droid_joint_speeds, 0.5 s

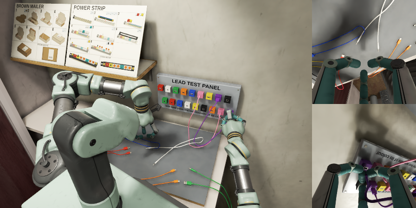R joints 44 7 -35 80 15 -28 -55, 753 0 175, 90 44 -2, -43 89 11, 5, tips 0 -10 133, 2 13 131, -8 0 130. L joints 110 53 -112 115 -110 96 -44, 443 276 142, -1 0 -100, 28 -96 0, 20, tips 0 18 133, 15 -9 132, -16 -9 132. Torso joints 327. Base. Camera -78 -221 799, 65 52 -56, 60 -80 -6

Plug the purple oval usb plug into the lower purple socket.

[0.05, -0.02, -0.02, -0.10, 0.00, 0.06, -0.01, 1.00, 0.000, 0.000, 0.000, 0.008, -0.009, 0.004, -0.002, 0.008, 0.004, 0.00, 0.00, 0.00, -0.01, 0.00, 0.00, -0.01, 0.86, 0.000, 0.000, 0.000, 0.000, 0.000, 0.000, 0.000, 0.000, 0.000, 0.000, 0.000, 0.000, 0.000]
